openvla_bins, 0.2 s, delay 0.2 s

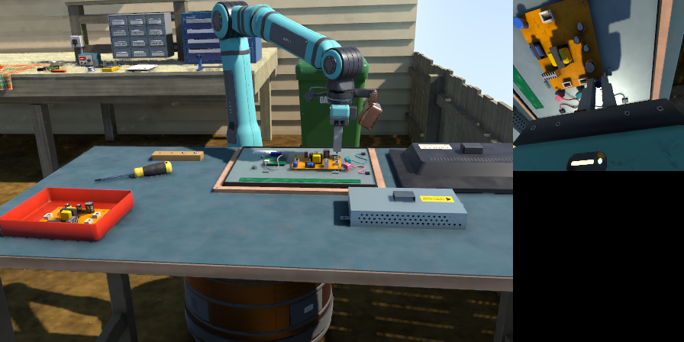R 222 -68 1338, 0 94 34, 14 -34 93, 12. Base. Camera 1296, -4 -94 -33

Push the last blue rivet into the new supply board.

129 132 129 128 128 128 0 128 128 128
